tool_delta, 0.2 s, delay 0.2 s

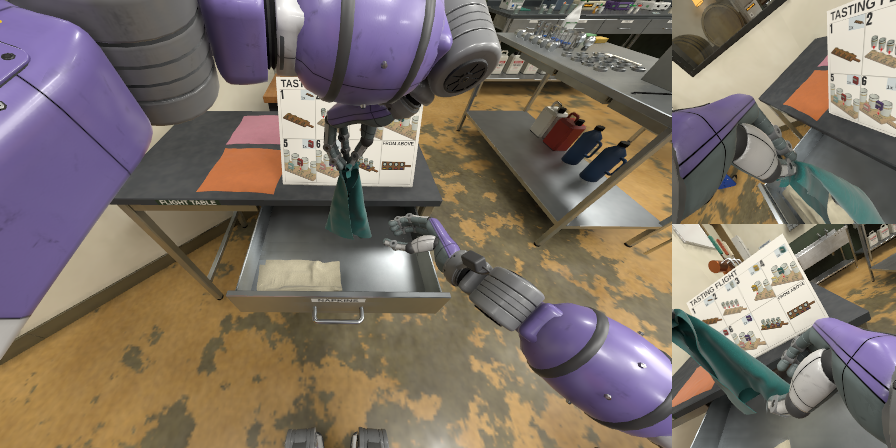R 123 389 301, -83 42 37, 40 -2 92, 34, tips 15 22 125, 21 71 125, 4 71 125, -13 72 121. L 19 242 368, -12 99 6, 90 13 -42, 0, tips 15 -36 125, 22 -49 125, 3 -47 126, -12 -47 122. Base. Head 0 50. Camera 1330, 0 77 64, 100 0 0

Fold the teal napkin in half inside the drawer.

R512483518489512507499t500500500i501500501m500499500 L500500500t501486496i499508497m501504498r500499500
